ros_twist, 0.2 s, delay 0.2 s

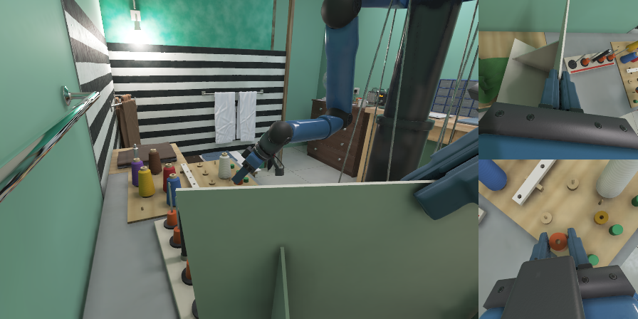R 356 -386 80, 23 -57 -79, -93 -37 0, 31. L 710 133 354, 41 -60 -69, -70 -69 18, 7. Base. Camera 937 132 443, -70 -62 -36, -67 74 2

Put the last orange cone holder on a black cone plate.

right_twist: {linear: {x: 0.155, y: 0.108, z: 0.141}, angular: {x: -0.01, y: 0.00, z: 0.47}}
right_gripper: {position: 0.000}
left_twist: {linear: {x: 0.000, y: 0.000, z: 0.000}, angular: {x: 0.00, y: 0.00, z: 0.00}}
left_gripper: {position: 0.000}
cmd_vel: {linear: {x: 0.000, y: 0.000}, angular: {z: 0.00}}
